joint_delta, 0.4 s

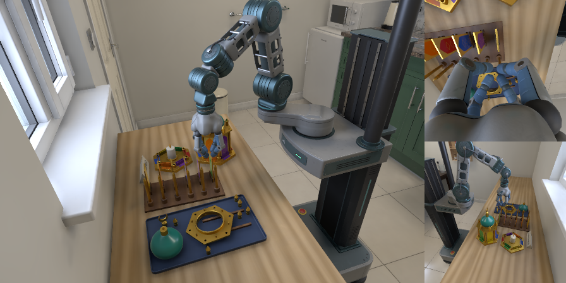R joints 37 -59 7 121 1 52 -103, 486 16 181, 0 -1 -100, -56 83 -1, 18, tips 0 -20 156, 18 0 155, 0 17 156, -17 0 156. Torso joints 582. Base. Camera 665 800 730, -20 -82 -54, -96 28 -7

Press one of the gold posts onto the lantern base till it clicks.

R479481513528497460531505t500499501i503500502m500504502r497500501 B500500500
